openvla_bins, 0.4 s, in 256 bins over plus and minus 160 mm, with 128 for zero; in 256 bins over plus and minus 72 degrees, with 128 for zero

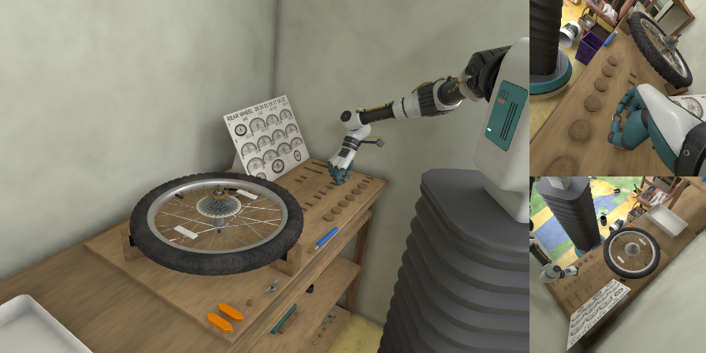R 287 29 1411, -4 89 45, -65 32 -69, 10, tips 17 27 107, 19 58 109, 6 44 64, -10 42 57, -22 41 52. Base. Camera 1477, 4 -89 -45

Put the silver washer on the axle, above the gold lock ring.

81 115 92 129 129 129 0 128 128 128 128 128 128 128 128 128 128 128 128 128 128 128 128 128 128
